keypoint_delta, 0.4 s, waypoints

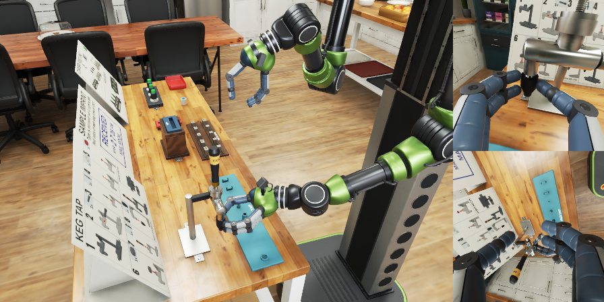R 38 402 825, -35 93 -12, 93 36 5, 35, tips 0 -27 145, 12 26 146, -12 25 146. L -10 630 590, -88 16 -45, -46 -1 89, 20, tips 0 19 145, 12 -18 146, -12 -17 146. Base. Camera 735, -1 57 82, 100 1 0

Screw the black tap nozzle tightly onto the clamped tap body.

R501500501495498500503501500t500500500i500500500m500500500 L500501458489503554477503539t500502500i500498500m500498500 B500500500
